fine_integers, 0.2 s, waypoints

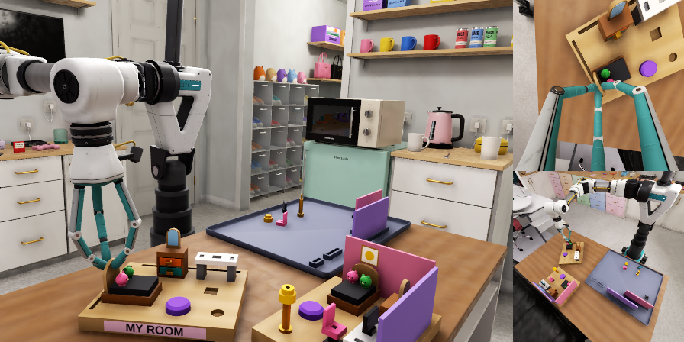R 541 -539 88, -2 8 -100, 94 -34 -4, 2, tips 0 -6 199, 10 6 200, -5 1 199. Base. Camera 1124 -841 374, -64 74 -20, 75 66 3
54101,-53916,8760,-25131,-17519,-521,210,0,-601,19906,957,605,19968,-479,149,19935,0,0,0

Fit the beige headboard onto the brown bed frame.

53837,-53645,8121,-25636,-17887,-557,0,0,111,19669,-202,-27,19483,626,-353,19513,2,-21,1
